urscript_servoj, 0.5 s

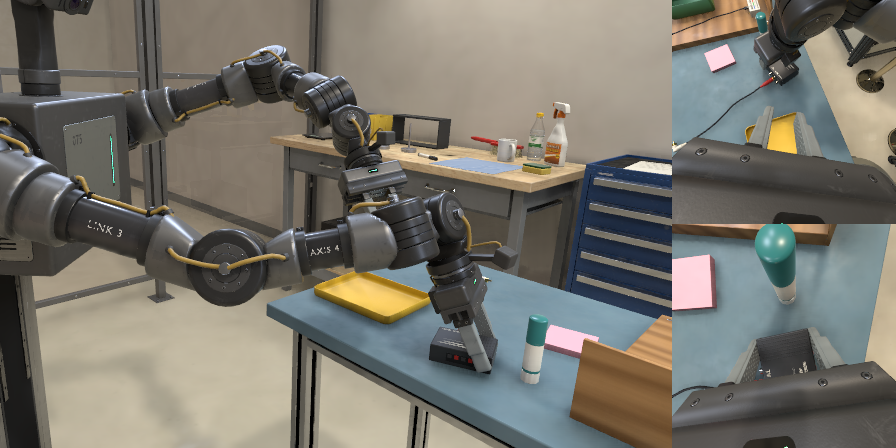R joints 69 6 -15 42 -47 -84 75, 799 -259 21, 42 -18 -89, -40 -91 0, 65. L joints 113 5 -115 77 -30 13 102, 668 -90 152, 35 -60 -72, -93 -33 -17, 30. Torso joints 625. Camera 554 -977 410, 2 96 -27, 100 -1 4
servoj([1.2053, 0.1124, -0.2677, 0.7396, -0.8187, -1.4577, 1.3079]) # right
rq_move(105) # right
servoj([1.9712, 0.0912, -1.9993, 1.3365, -0.5161, 0.2219, 1.7762]) # left
rq_move(187) # left
set_torso([0.625])

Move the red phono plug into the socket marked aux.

servoj([1.2298, 0.0999, -0.3119, 0.6855, -0.7050, -1.4947, 1.3679]) # right
rq_move(128) # right
servoj([1.9712, 0.0900, -1.9992, 1.3349, -0.5164, 0.2233, 1.7760]) # left
